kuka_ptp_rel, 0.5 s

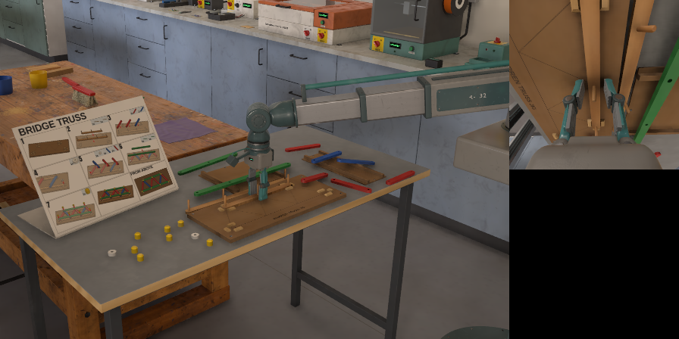R joints -49 82 150 155 0 -82 -41, 548 571 28, 0 0 -100, 100 -1 0, 34. Torso joints 671. Base. Camera -704 1674 790, 70 -61 -38, -65 -76 1

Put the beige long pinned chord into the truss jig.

PTP_REL {A1 0.01, A2 3.46, A3 -2.5, A4 -2.7, A5 0.01, A6 -3.44, A7 0.00}
GRIP(25.8)
